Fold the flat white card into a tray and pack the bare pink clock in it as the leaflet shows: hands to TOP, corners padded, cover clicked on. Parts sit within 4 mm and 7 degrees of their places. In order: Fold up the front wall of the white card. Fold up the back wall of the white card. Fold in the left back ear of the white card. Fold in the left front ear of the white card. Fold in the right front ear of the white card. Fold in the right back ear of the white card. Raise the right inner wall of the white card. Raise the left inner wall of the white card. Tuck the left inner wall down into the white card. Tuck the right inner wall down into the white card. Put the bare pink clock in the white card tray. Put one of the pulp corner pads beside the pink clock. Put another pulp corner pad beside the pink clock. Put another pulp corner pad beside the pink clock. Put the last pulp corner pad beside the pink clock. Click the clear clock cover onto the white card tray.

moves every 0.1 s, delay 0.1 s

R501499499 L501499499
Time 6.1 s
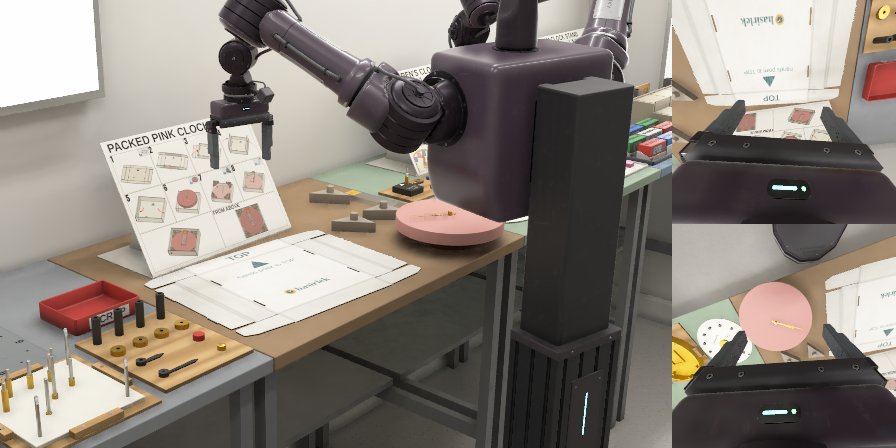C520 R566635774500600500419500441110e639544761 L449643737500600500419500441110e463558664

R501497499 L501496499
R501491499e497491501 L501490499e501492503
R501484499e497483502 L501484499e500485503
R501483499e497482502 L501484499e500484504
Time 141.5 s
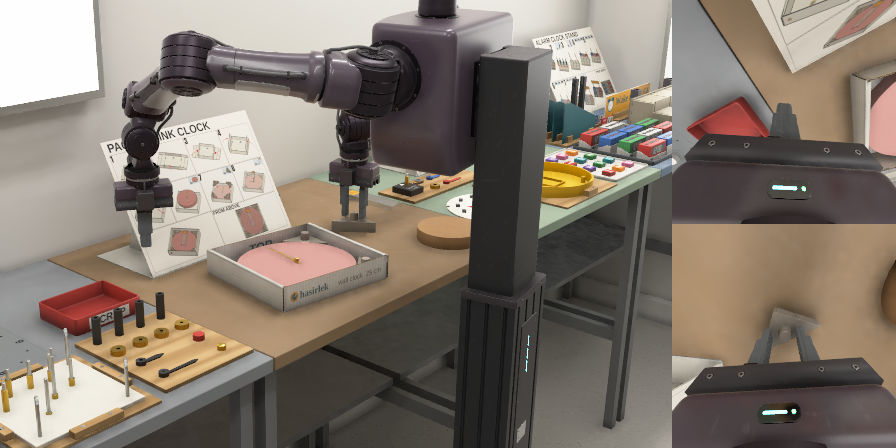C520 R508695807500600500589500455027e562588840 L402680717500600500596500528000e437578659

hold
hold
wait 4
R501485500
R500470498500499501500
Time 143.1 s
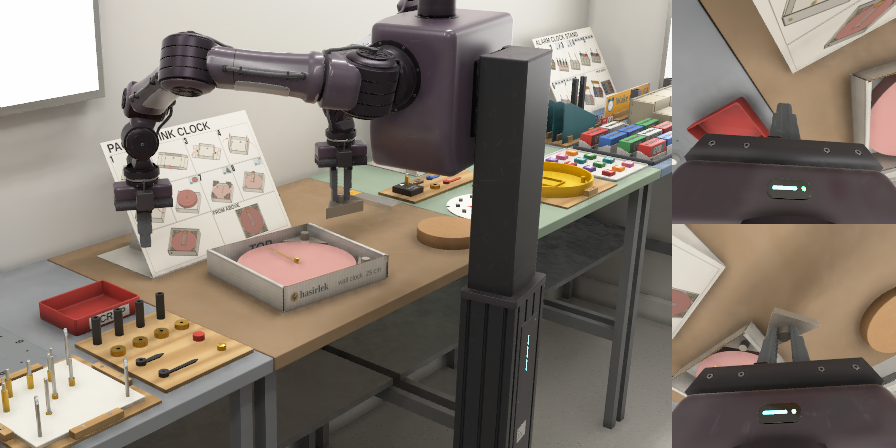C520 R499678786501600501596499530017e544580835 L402681717500600500596500528000e437578659

R485500460500457500500
R485500460500458500500
R485500461500458500500
R484500461499458500500
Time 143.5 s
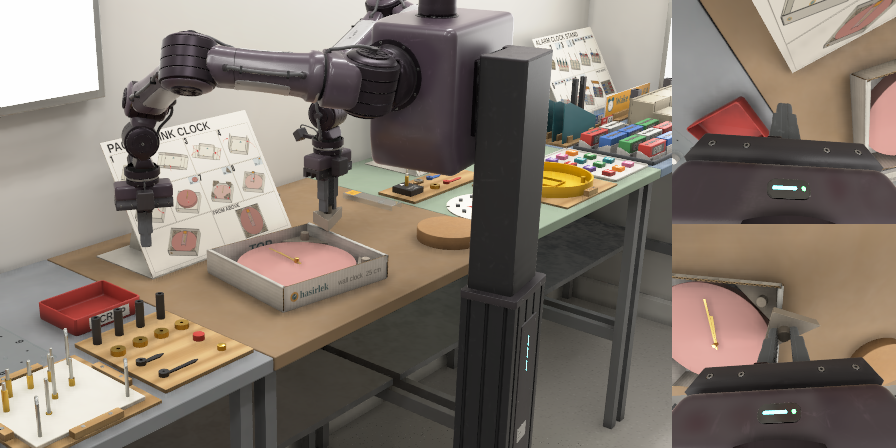C520 R492679769500600501557499582017e525578825 L402680717500600500596500528000e437578659

R484500461499458500500e468494467
R485500461500458501500e470492464
R485500462500458501500
R486500462499458500500
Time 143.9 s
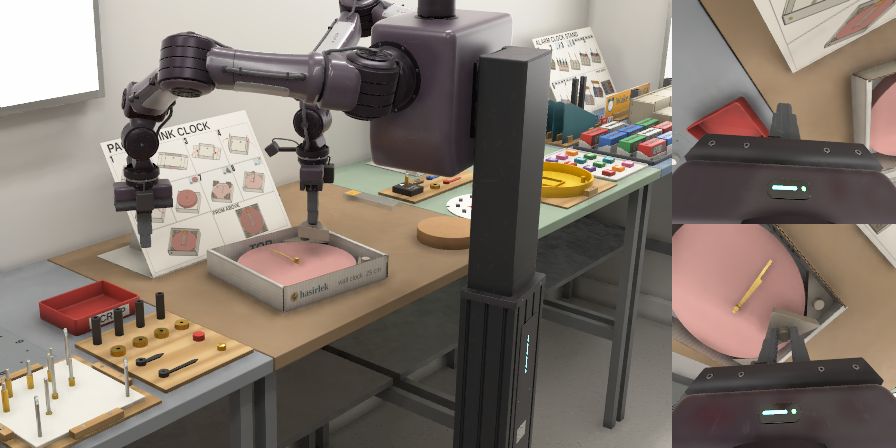C520 R484679751500600501496499600017e510576810 L402681716500600500596500528000e437578659

R487500466499462500500
R489500471500468501500
R493500480500477501500
R496499488500486500500
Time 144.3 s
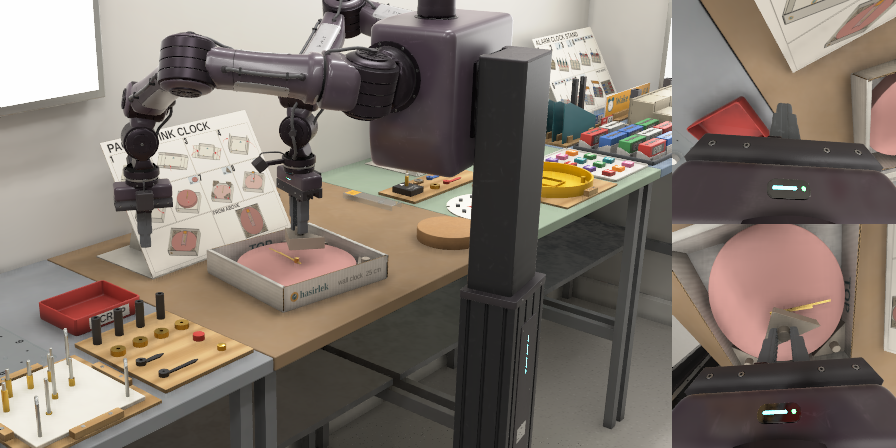C520 R478679737500600500447500585017e501574796 L402680716500600500596500528000e437578659

R499499495499493500500
hold
hold
hold
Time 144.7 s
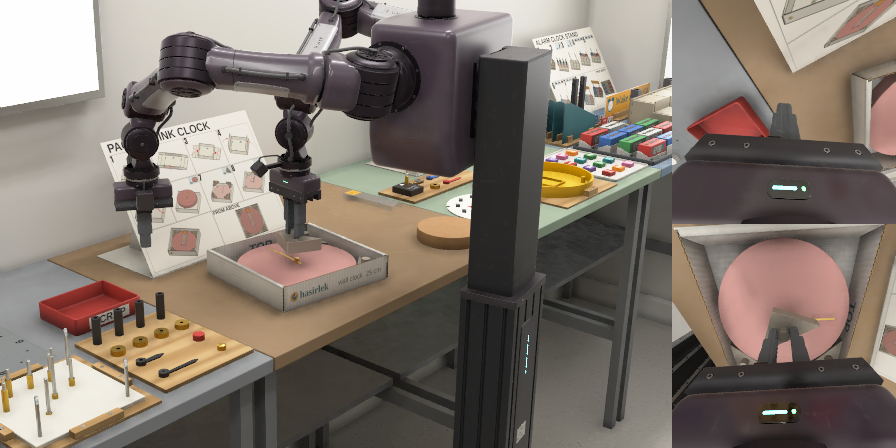C520 R476679733500600500432500573017e500573793 L402680716500600500596500528000e437578659

B499500500
B491502503
B477505508
B462508512
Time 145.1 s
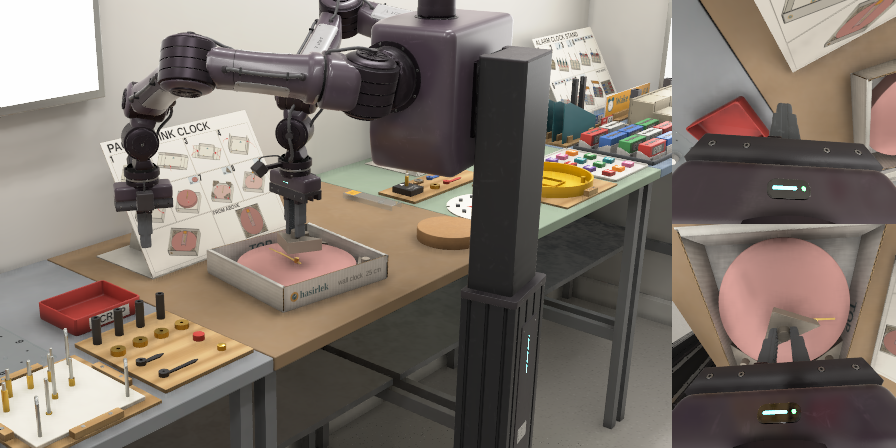C520 R476680733500600500432500573017e501573791 L402681716500600500596500528000e438578657

R506497495 B452509515
B449510515
B453509514
B465507511
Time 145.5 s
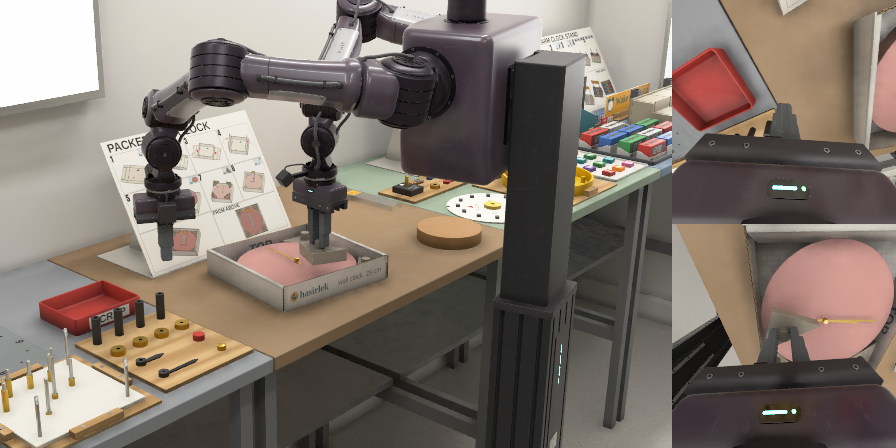C520 R491679714500600500429500570017e512573776 L418680695499600501595500533000e455578639

B481504506
B498500506
B512496517
B524492535
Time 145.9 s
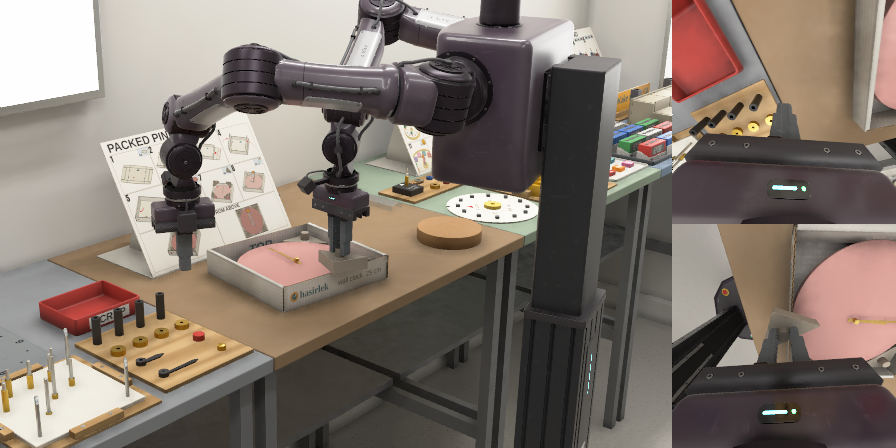C520 R499679706500600500427500569017e518574769 L426680685499600500594500535000e464578632

B532490550
B537488559
B538488561
B535489556
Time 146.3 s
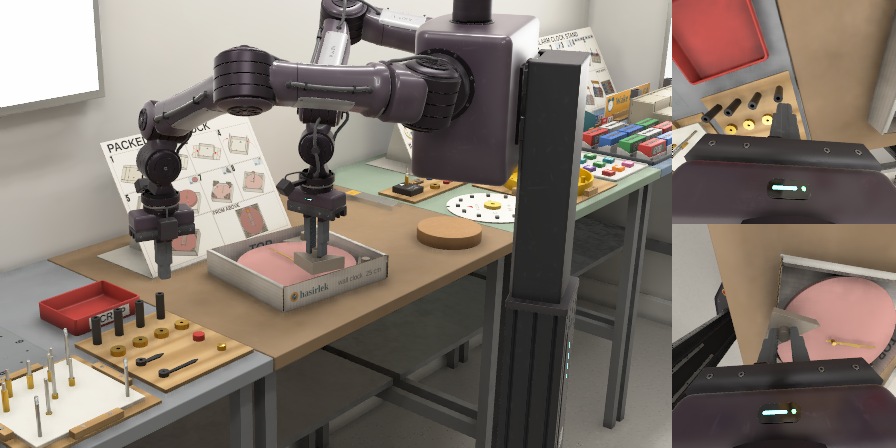C520 R488680706500600500420500560017e497574769 L418681676500600500589500545000e463578625

B528492545
B517494529
hold
hold
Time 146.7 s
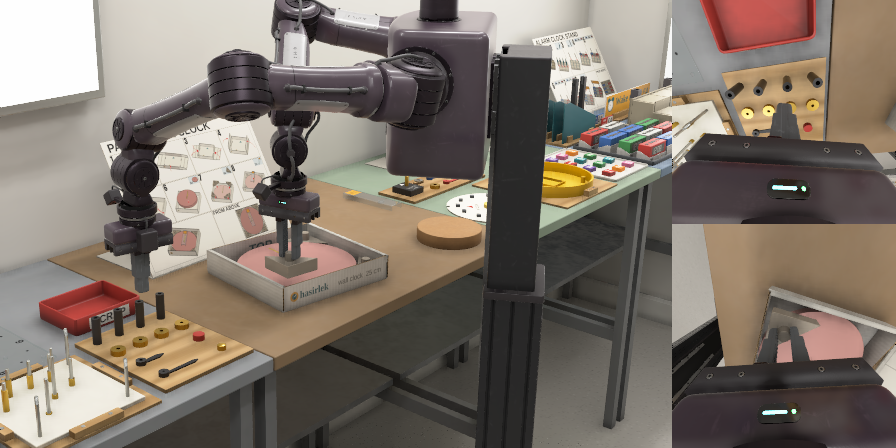C520 R474680701501600500411501546017e477573765 L410681660500600500580500559000e464578618

hold
hold
hold
hold
